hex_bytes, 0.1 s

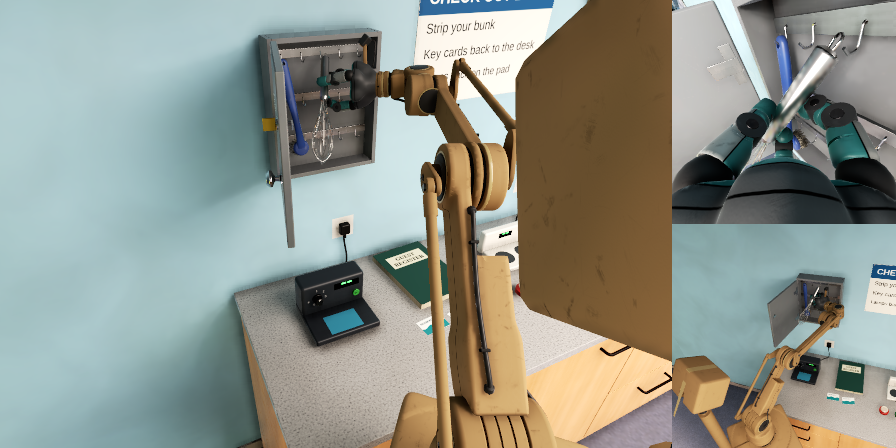R -19 267 1040, -98 8 20, 20 67 72, 30, tips 0 -20 124, 24 14 121, -24 14 120. Camera 919, 0 54 84, 100 0 0

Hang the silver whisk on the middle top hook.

7FD8218178178047F7E1E800800800800800800800800800
